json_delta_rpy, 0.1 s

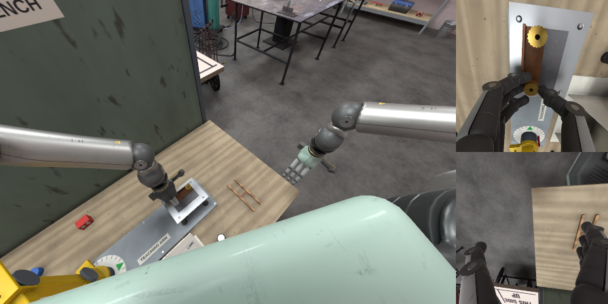R 376 -421 215, 15 -8 -99, -48 87 -14, 126, tips 0 -86 138, 23 85 140, 0 85 140, -23 84 140. L 411 139 140, 0 0 -100, -88 -48 0, 21, tips 0 18 145, 23 -10 145, 0 -20 147, -23 -11 145. Base. Camera 123 -22 836, 54 -16 -83, -28 -96 0

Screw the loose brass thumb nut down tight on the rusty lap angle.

{"left": {"position": {"x": 0.0, "y": 0.4, "z": 0.2}, "rotation": {"roll": 0.0, "pitch": 0.0, "yaw": 6.8}}}
